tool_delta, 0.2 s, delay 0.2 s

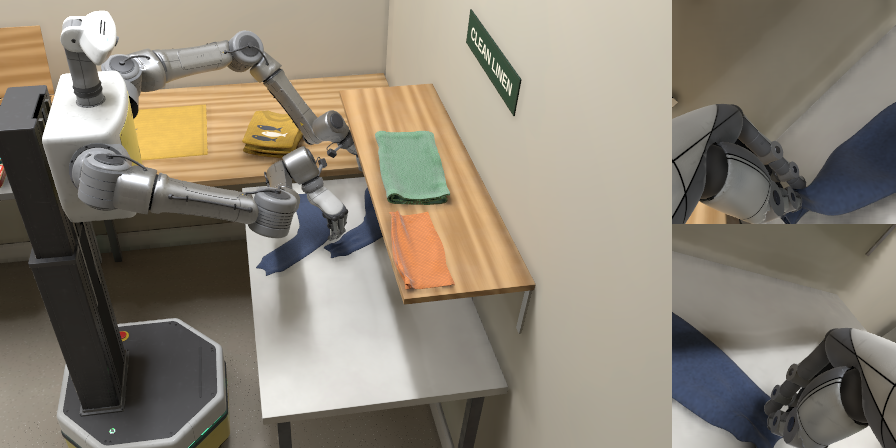R -1 1372 1592, 3 100 -2, 75 -3 -66, 0, tips 18 47 133, 26 57 136, 5 55 135, -11 56 132. L 122 1372 1857, 17 98 2, -98 17 7, 0, tips 17 -44 135, 28 -56 136, 6 -56 135, -11 -52 131. Base. Camera 2194, 0 64 76, 100 0 0

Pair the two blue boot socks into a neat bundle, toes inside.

R501502502500500500547t495471500i500526500m501527501r500520499 L500500500t503475489i494515494m500507497r500500500 B500500500
